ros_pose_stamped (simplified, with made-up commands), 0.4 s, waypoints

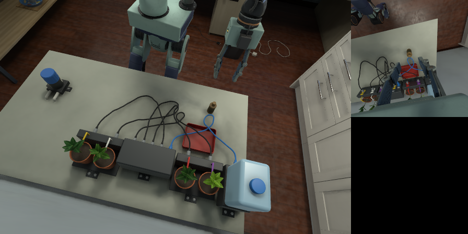R 297 422 212, 21 4 -98, -21 98 0, 60. Base. Camera 790 371 703, -45 -10 -89, -37 93 8
pose: {position: {x: 0.2973, y: 0.4224, z: 0.2116}, orientation: {x: -0.106, y: 0.989, z: 0.011, w: 0.105}}
gripper: {position: 0.0598}
base: {forward: 0.0000, left: 0.0000, turn_left: 0.000}

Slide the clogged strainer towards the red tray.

pose: {position: {x: 0.2987, y: 0.4230, z: 0.2107}, orientation: {x: -0.106, y: 0.989, z: 0.010, w: 0.104}}
base: {forward: 0.0001, left: 0.0000, turn_left: 0.000}
